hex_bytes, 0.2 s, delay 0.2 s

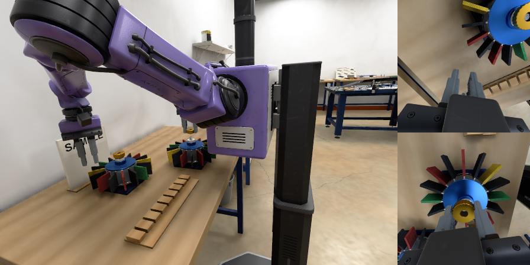R -53 232 822, 0 100 1, 98 0 -21, 37. L -334 214 521, 0 100 0, 88 0 47, 19. Base. Camera 1231, -2 29 96, 100 7 0

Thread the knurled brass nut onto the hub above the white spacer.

7F7801800800800800B7A800800800800800800CC6800800800
